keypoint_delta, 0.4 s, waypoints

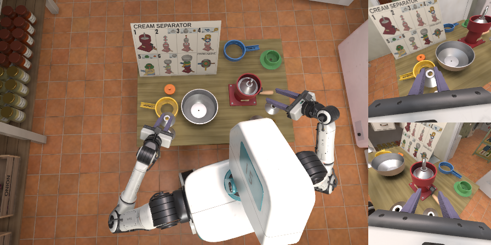R 409 1085 380, -52 67 53, 71 0 70, 56. L -84 1106 281, 24 64 73, 95 0 -32, 28. Base. Camera 1979, 0 97 23, 100 0 0

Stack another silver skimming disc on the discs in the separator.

R545584464511495531526495513 L608435566518499481577499473 B500500500
